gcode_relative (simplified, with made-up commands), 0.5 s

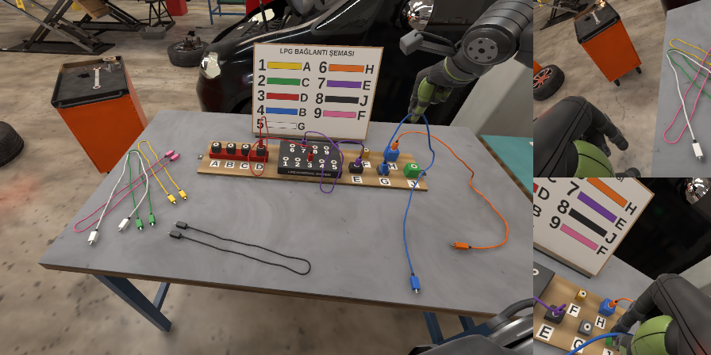R 470 -473 1087, 1 0 -100, 86 -51 1, 0, tips 12 44 123, 17 50 125, 6 45 63, -10 43 56, -22 42 51. L 491 398 1035, 3 -16 -99, -98 -18 0, 12, tips 15 -28 124, 15 -65 125, 6 -44 74, -10 -40 66, -21 -39 60. Base. Head -16 45. Camera 99 -23 1377, 67 -20 -71, -28 -96 0

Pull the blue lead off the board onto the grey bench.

T1 G91 G1 X-63.4 Y46.1 Z-46.2 A0.0 B0.0 C0.0 S0.1
T2 G91 G1 X0.0 Y0.0 Z0.0 A0.0 B0.0 C0.0 S11.8
